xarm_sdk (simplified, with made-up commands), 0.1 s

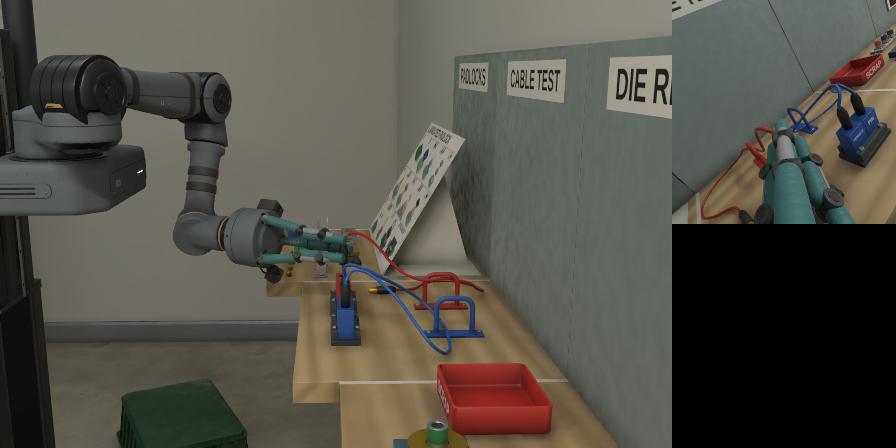R 515 -39 968, 88 -48 0, -47 -85 23, 18. Camera 514 -1176 1252, 0 98 -21, 100 0 0
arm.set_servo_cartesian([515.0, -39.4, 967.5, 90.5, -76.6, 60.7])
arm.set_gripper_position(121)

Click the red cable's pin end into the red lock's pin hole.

arm.set_servo_cartesian([515.0, -39.4, 966.0, 90.1, -76.3, 61.2])
arm.set_gripper_position(1)
